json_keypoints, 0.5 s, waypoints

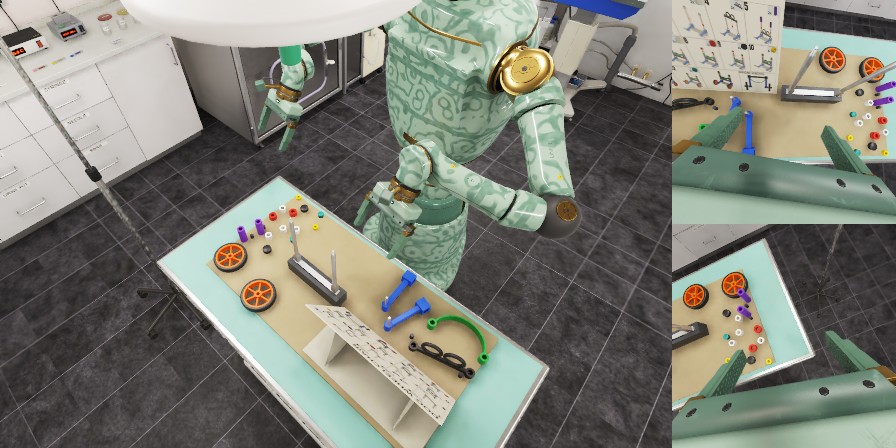R 493 -232 220, 53 1 -85, 0 -100 -1, 110. L 492 232 218, 53 -1 -85, 0 -100 1, 110. Base. Camera 878 624 958, -36 -51 -78, -80 60 -2
{"right": {"points": [428.5, -233.6, 321.9, 492.4, -167.2, 221.2, 492.7, -297.2, 219.6]}, "left": {"points": [428.4, 232.9, 320.5, 491.4, 166.7, 219.2, 491.6, 296.7, 217.8]}, "base": [0.0, 0.0, 0.000]}

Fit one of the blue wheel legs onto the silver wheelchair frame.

{"right": {"points": [428.2, -233.8, 321.9, 492.2, -167.4, 221.3, 492.5, -297.4, 219.7]}, "left": {"points": [428.3, 232.8, 320.6, 491.3, 166.6, 219.2, 491.5, 296.6, 217.9]}, "base": [53.4, 32.6, 0.106]}
